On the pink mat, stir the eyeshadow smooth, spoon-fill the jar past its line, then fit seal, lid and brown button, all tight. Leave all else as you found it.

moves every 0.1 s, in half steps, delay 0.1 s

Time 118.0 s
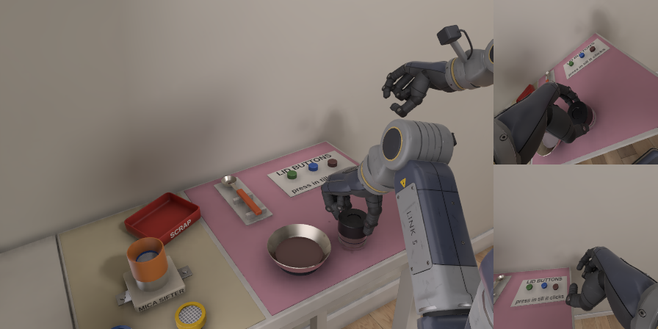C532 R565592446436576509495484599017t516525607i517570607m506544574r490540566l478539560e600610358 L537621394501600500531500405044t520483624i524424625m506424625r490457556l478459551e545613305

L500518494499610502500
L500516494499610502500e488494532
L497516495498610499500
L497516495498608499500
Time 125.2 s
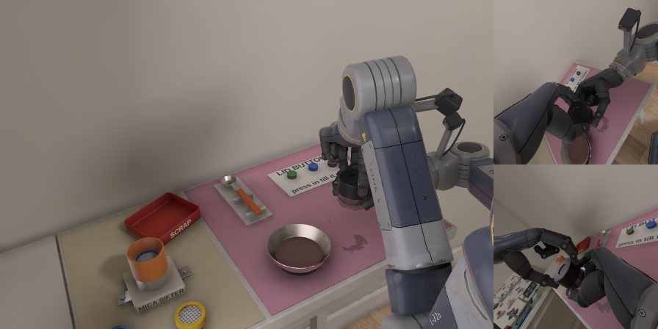C532 R536607393431507428427500569025t513520624i515575624m506544565r490540559l479540553e596604336 L536599394499600500481500402044t522483624i524424625m505425625r490457556l478459551e541607322

Rm500501498r500501498l500501498 L505498497498570499500
L504498495498570499500t499444473i497532490
L504500495501566498500
Rt508552475i510445470r499501499l500501499 L505500494500542497500t491446473m500525489
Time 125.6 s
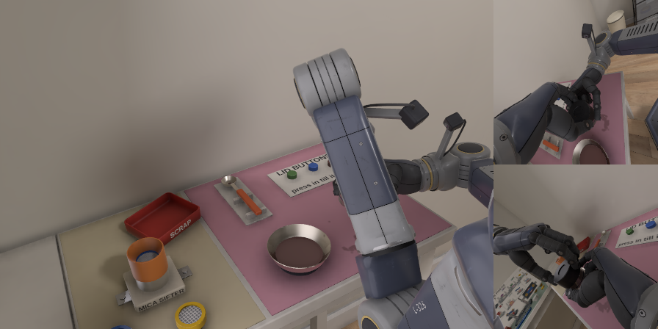C532 R536607393431507428428500569025t514519624i515573623m506546561r490541557l478541552e596604335 L536599395499600501442501419042t532481623i522423625m505427624r490457556l478459551e536604328

Lt489446474i499534489
hold
Rm500500501r500502499 Lt486447474
Rt505539486i506458484r500501499
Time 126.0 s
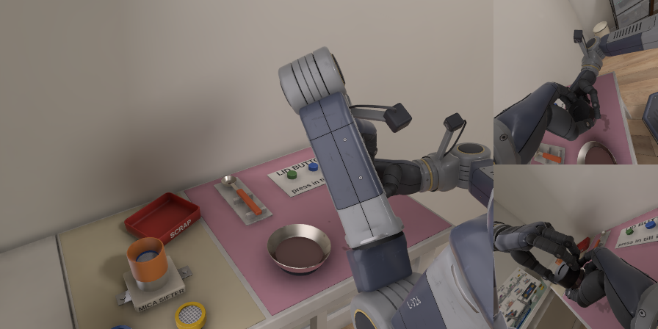C532 R536607393430507429428499570025t515519624i515573623m506546561r490542556l478542551e595604335 L536599395500600501438501421041t532481623i521423625m502427624r490457556l478459551e535604328

Rt501512498i501487498r500499500 Lt485447473m503525489
Rt500499500i500501500m500500501
Rt500500499i500505499 Lt485446473
Rt499499499i500505500 L501500496499504502500i497532490m501528488
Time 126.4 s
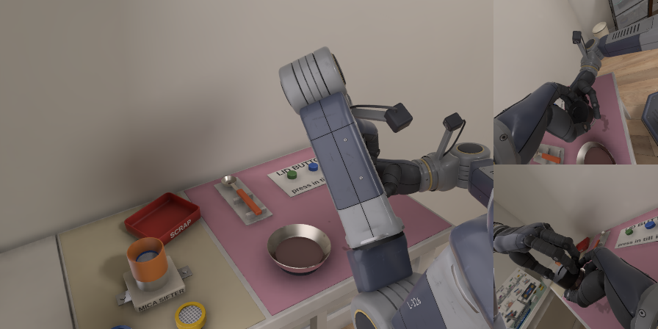C532 R536607394430507428428500570030t515516624i515576623m506546562r490541556l478542551e596604336 L537599394500600500437500422044t513482624i526424625m506422625r490457556l478459551e535604328

Rt499497499i500504500r500500501l500500501 Lt503446474i496530490m499532486
Rt500487500i500513502m500499505r500500503l500499501 Lt514447476i495527491m498534486
Rt500481501i500523501m500499506r500499503l501497503 Lt521447476m498534485
Rt501485501i501522500m500498508r500499506l501498506 Lt523447476
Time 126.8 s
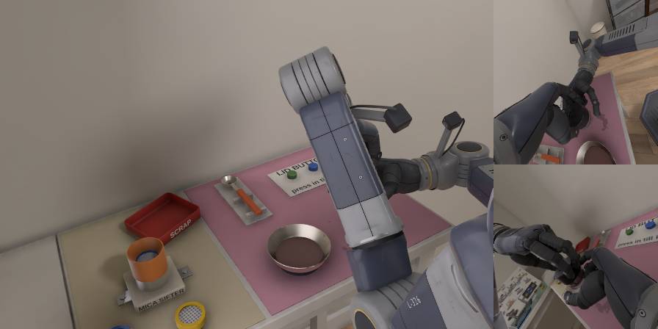C532 R536607394431507428428500569049t515505624i515593626m506545566r490541559l478541553e596604336 L537599394500600500436500423041t499481622i527428625m510421626r490457556l478459551e535604328

Rt500493500i500507499m500499507 Lt524447475
Ri500494501m500499506l500500504 L503498497500492500500t524446474
Ri500493501m500499505r500500502 L504498498500462500500t523445473i493526491
Ri500498499m500500504r500500502l500500502 L504498498502428501500
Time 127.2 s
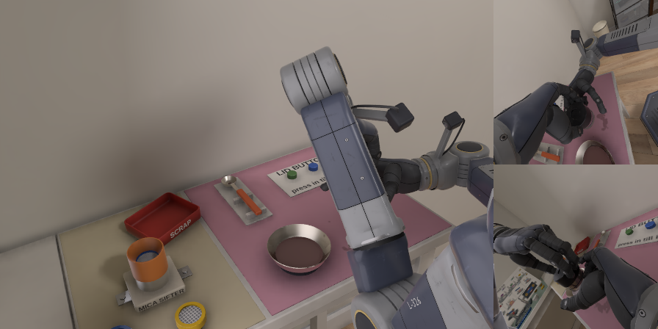C532 R536608394431507428428500569055t515498624i515593627m506543572r490540564l478539558e596604336 L537599394500600499447499415044t511484624i528426625m512423625r490457556l478459551e537605327

Ri500502498m500501504r500500502 L504498498502406501500t516443471i492528490e537520466
Rr500500502 L503498500503396500500
L502496501503392500500t506442471i494529490m494529487
Rm499499501 L499496502502392501500t500442472m494526488
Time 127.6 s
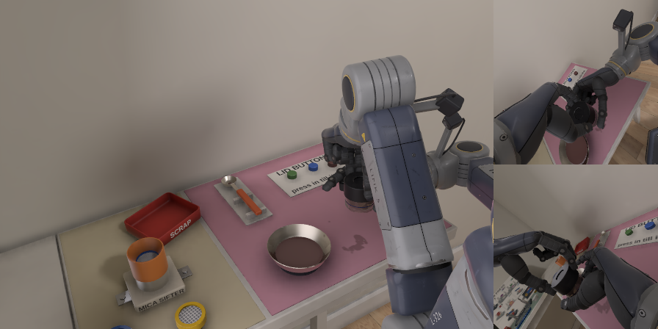C532 R536607394431507428428500569057t515498624i515594625m506545577r490540566l478540560e596605337 L537599393501600499519499402044t530485624i524426625m509428624r490457556l478459551e544608321

L500496503502402501500t496442473m496524490
L502496501503420503500t495442472m500522491
Rm500499499 L502496501503454503500
L502498501502484501500t494442472
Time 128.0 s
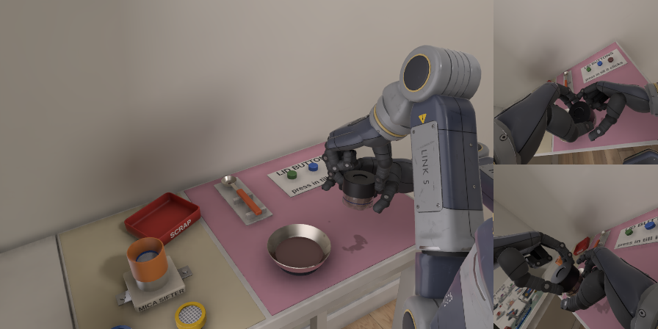C532 R536608394431507428428500569057t515498624i515595625m505545577r490540566l478540560e596605337 L537599393500600499569499428043t529485624i523426625m504429624r490457556l478459551e548606324

R498498493 Lt494443473
Rm501499499
Rm501498498
Rt500505500i500496500
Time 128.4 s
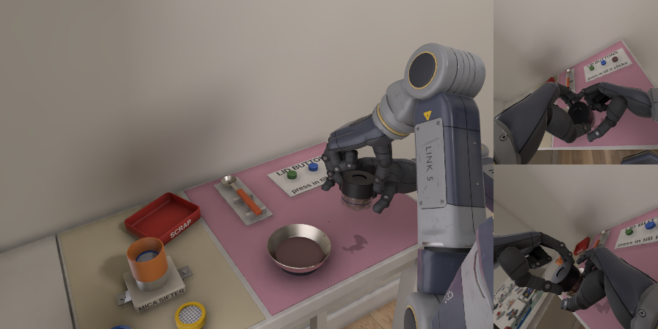C532 R536607394431507428428500569056t515498624i515595625m506544575r490540566l478540560e596605337 L537599394500600499570499428044t522485624i523425625m505426624r490457556l478459551e548606325

Rt500506500i500494500m500499499 Lt500443473m500525490
Rt500506500i500494500
Rt500506500i500494500
Rt500506500i500494500
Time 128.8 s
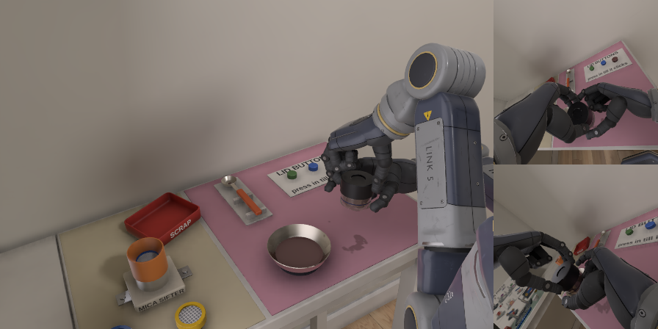C532 R536607394431507428428500569046t515505624i515588625m506543574r490540566l478540560e596605337 L537599394500600499570500428044t520484624i523425625m503426624r490457556l478459551e548606325

Rt500506500i500494500
Rt500505500i500494500
Rt500505500i500495500
Rt500499500i500495500
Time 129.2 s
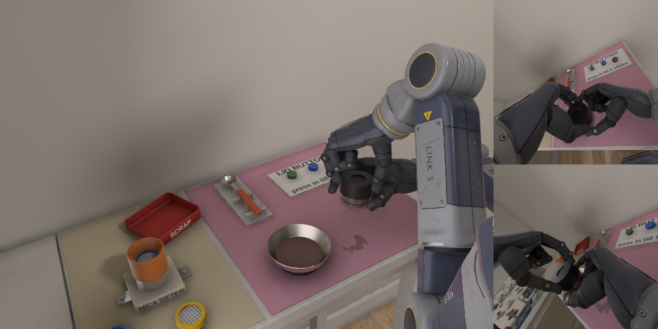C532 R536607394431507428428500569037t515510624i515580625m506543574r490540566l478540560e596605337 L537599394500600500570500428044t520484624i523425625m503426624r490457556l478459551e548606325

Rt500499500i500495500
Ri499495500
Ri499495500
Ri500495500
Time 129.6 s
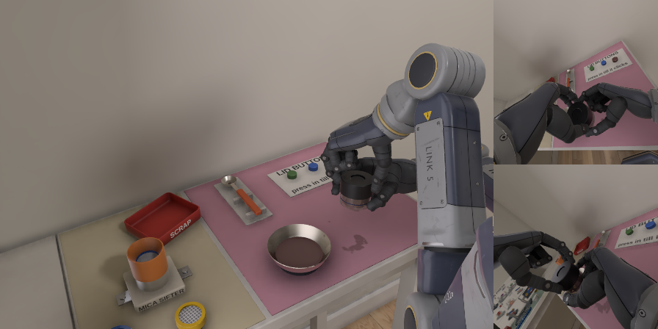C532 R536607394431507428428500569035t515509624i515575625m506543574r490540566l478540560e596604337 L537599394500600500570500428044t519484624i523425625m503426624r490457556l478459551e548606325

Ri500495500
Ri500495500
Ri500495500
Rt500510500i501492499 Lt502443472m502526489
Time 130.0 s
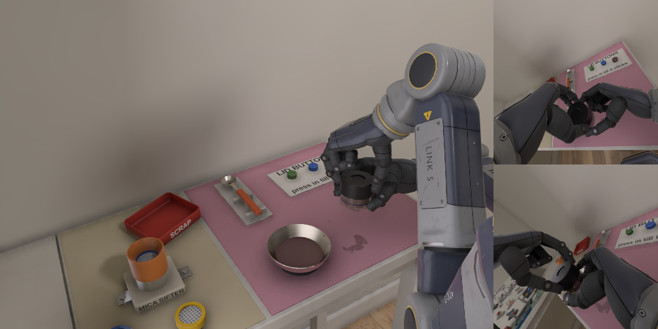C532 R536607394431507428428500569033t515509624i515571626m506543574r490540566l478540560e596604337 L537599394500600500570500428044t519484624i523425625m503426624r490457556l478459551e548606325

Rt502534494i504471490m500500498r500500498l501500498
Rt505553482i509455475m500500497r500500497
Rt506558476i511450468m500500497l501500497
Rm500500497r500500497 L498498499502504501500
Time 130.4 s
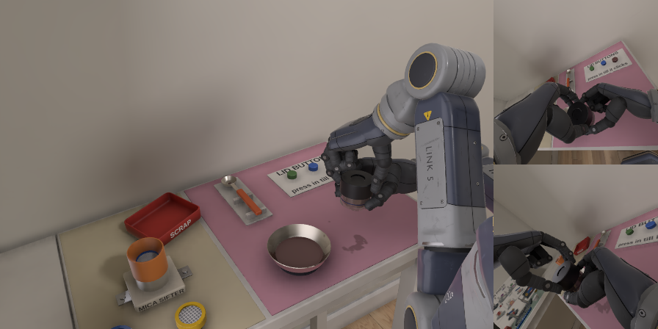C532 R536607394431507428427500569027t515515624i515570624m506544570r490540563l479540557e596604336 L537599394500600500570500428044t517484624i524425625m505425625r490457556l478459551e548606325

Rt505549482i509454476m500500497r500500497l501500498 L500498497500540500500
Rt504540487i508456480m500500497r500500497l500500498 L500500497498582499500
Rt504544484i509452476m500500497r500500497l500500498 L500500497500602500500
Rt505549480i510448472m500500497l500500498 L501500496501606498500
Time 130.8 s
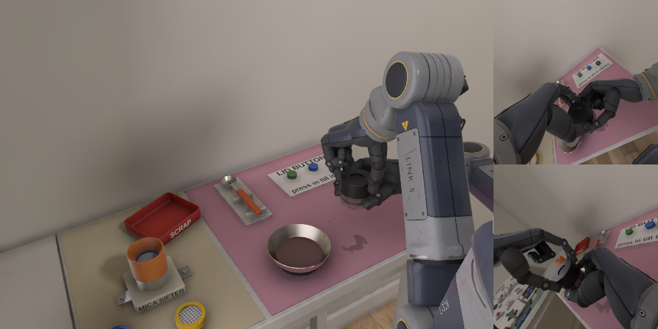C532 R536608394431507428428500570025t515516624i515570624m506544563r490540560l479540555e596604336 L537599394500600499528500404043t528483624i522424625m505426624r490457556l478459551e544608322

Rt506554475i511447467m500501500r500501497l500501498 L501500496501594498500t492445473i499532489
Ri511448468l500501498 L504500495500582500500
Rr500501498l500501498 L507500495500576500500t482448475i499535489
Rt505555474r500501499 L504500495498576499500
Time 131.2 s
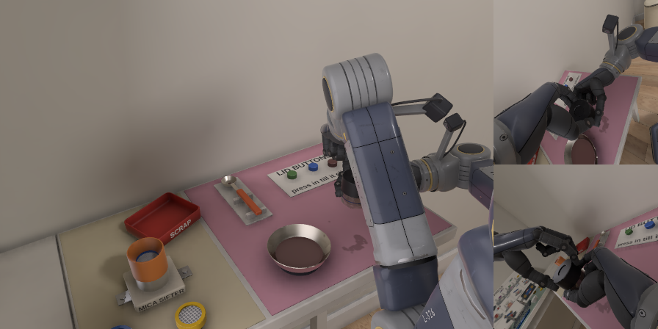C532 R536608393430507429429500570026t516516624i515567623m506545559r490541557l478541552e595603335 L537599394499600500468500405040t535480623i522422625m504428624r490457556l478459551e539606324

L502500494498576499500t481447474
L502500494500574500500e482480532
Ri511449470r499501499l500501499 L502500494500550500500
hold
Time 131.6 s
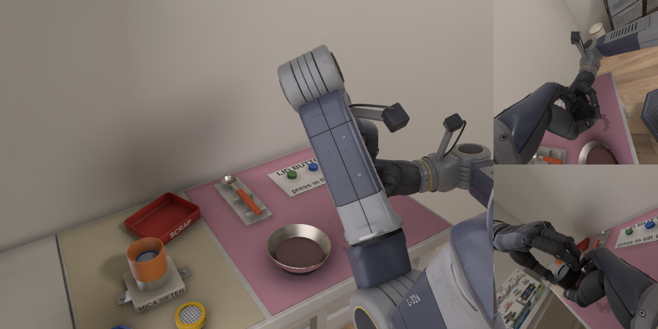C532 R536608393430507429429500571026t518516624i515568623m507546560r490542556l478542551e595603335 L537599395499600501430500428040t534479623i520421625m503427625r490457556l478459551e535603330

L502500491498510499500
hold
Rt501547482i508457478m500500502r500501500 Li501536488m502526488
Rt500519496i503482495m500500501
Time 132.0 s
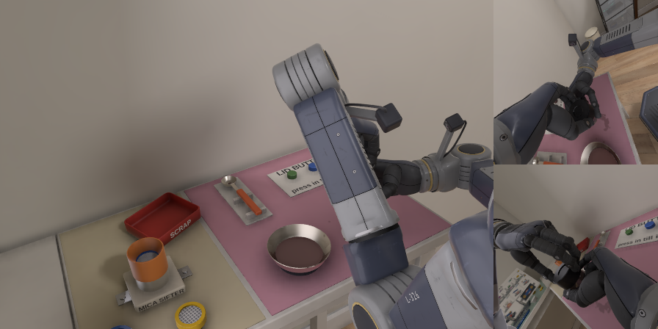C532 R536607393430507429429500571026t517516624i515568623m507546560r490542556l478542551e595603334 L537599394500600500430500428040t534479623i521421625m503427625r490457556l478459551e535603330

Rt500499500i500501500r500499500
Rt500499500i499502500m500500501r500499500 Li498534489m502526489
Rt501498500i500503500 Lt489446472i496531490
Rt500497500i500501500 Lt500445473i495527492m500531487
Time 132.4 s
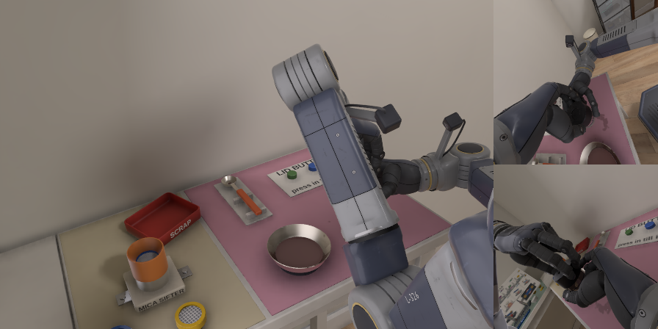C532 R536607394430507428428500570032t518513625i514575624m507546560r490541556l478542551e596604336 L537599394500600500428500430042t502481622i527427625m507421626r490457556l478459551e535603330

Rt499491499i500509500m500499505r500499504l500499501 Lt508446475m499533486
Rt498490500i501516501m500498508l501498505 Lt516448477i494523493
Rt498493500i501516500m500500508r500499507l500498504 L500498500t524449478m496534485
Rt499498500i502512500m500499509l501498506 Lt530450479m495534485
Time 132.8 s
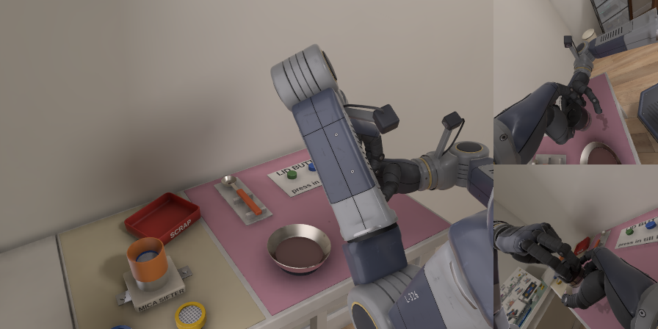C532 R536607394431507428428500569049t516504624i515591625m507544567r490540561l478540555e596604336 L537599394500600500428500431037t491478619i527431624m510421626r490457556l478459551e535603330

R503500500t499501500i500499500r500500504 Lt531449478i494521493
R509498508i500494501m500499506l501500504 L503498500502496501500t530447476i494523492
R520496517m499500505r500500502e517514520 L503500500500492500500t526445474i494525491
R533494532501502498500t500501500i500497500m500501502l500500501 L505518504500492500500t521444472i494527490
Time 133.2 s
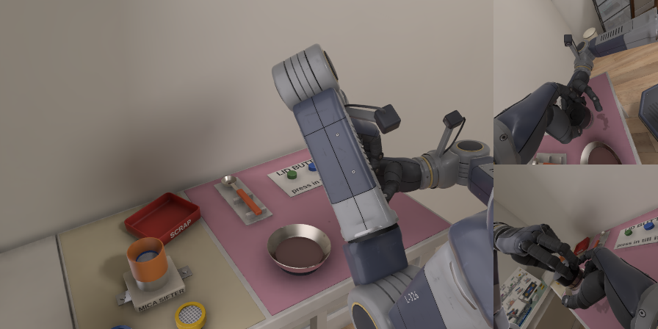C532 R539607397431507428427500569046t515505624i515589626m506543575r490540565l479539559e598606338 L537600394500600500431500428044t515484624i527426625m507424625r490457556l478459551e535603330

R541492541502504494500 L508540512t515443472i494529490m498531487
R542490540508510488500m500500499 L509560521
R541486535512514484500 L509572523
R535482530514516481500 L508568518t502443472m500526489
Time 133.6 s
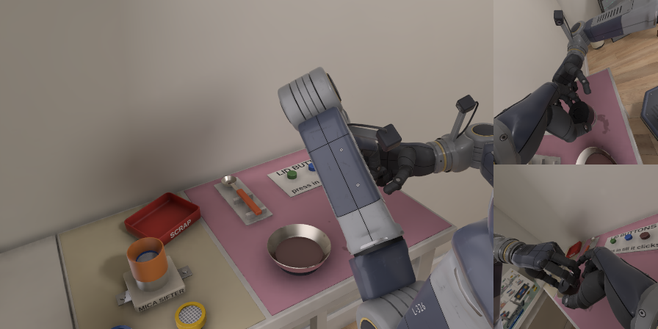C532 R547605405427516433432502574046t515505624i515588625m506544575r490540566l478539559e602609344 L538612398500600500431500427043t526484624i526425625m505427625r490457556l478459551e537606325

R531482525514518481500 L507554514
R530484523514518481500 L503536508t499443472i495531489
R527484524513516479500 L500522500
R524486521513514482500 L500508497
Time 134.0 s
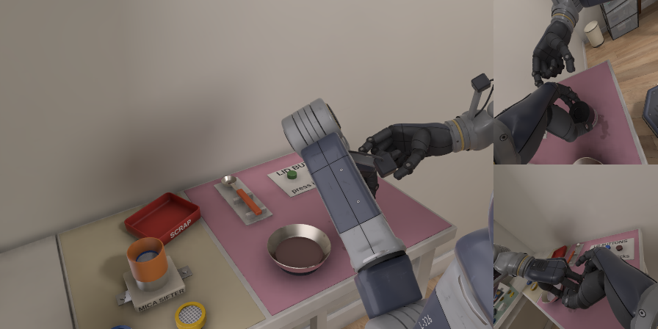C532 R553603412424535446443504582046t515505624i515588625m506543575r490540566l478539559e603610345 L539621401500600500431500427043t528484624i524425625m504428625r490457556l478459551e538608321

R521490516509510487500e520506507 Lt496443473m501524489
R511494509504506493500e516506506
R503498503503502497500e506502502
R500498497
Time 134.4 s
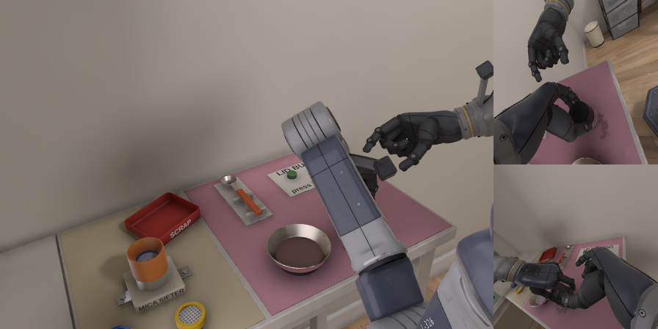C532 R556602415424543452448504585046t515505624i515588625m506543575r490540566l478539559e606611347 L539621401500600500431500427043t526484624i524425625m504428625r490457556l478459551e538608321

Lt496443473
hold
hold
hold
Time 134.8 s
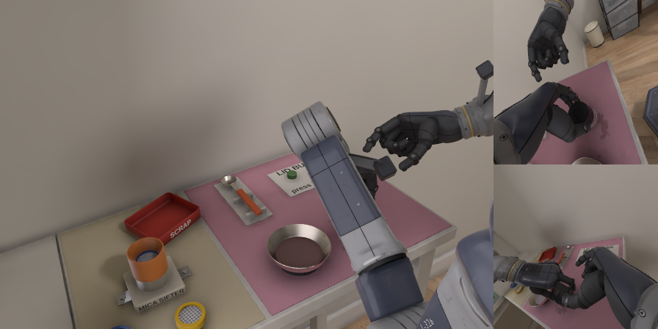C532 R556602414424543452448503585046t515505624i515588625m506543575r490540566l478539559e606610346 L539621401500600500431500427044t521484624i524425625m505426625r490457556l478459551e538608321

hold
hold
hold
hold
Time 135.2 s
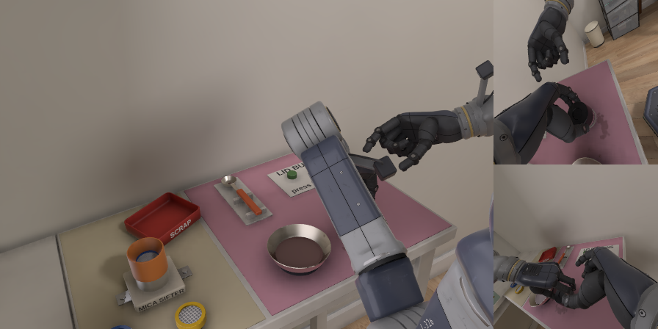C532 R556602414424543451448503585046t515505624i515588625m506543575r490540566l478539559e606610346 L539621401500600500431500427044t520484624i525425625m505425625r490457556l478459551e538608321

hold
hold
hold
hold
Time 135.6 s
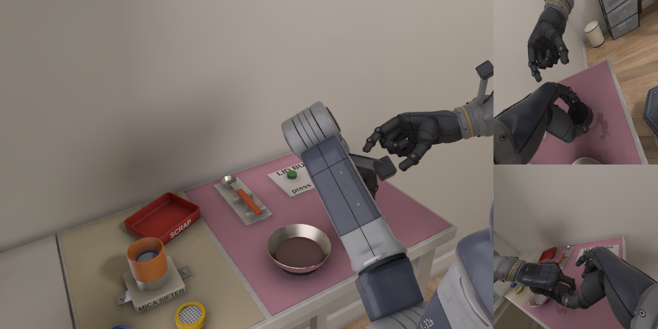C532 R556602414424543451448503585046t515505624i515588625m506543575r490540566l478539559e606610346 L539621401500600500431500427044t519484624i525425625m505425625r490457556l478459551e538608321

hold
hold
hold
hold
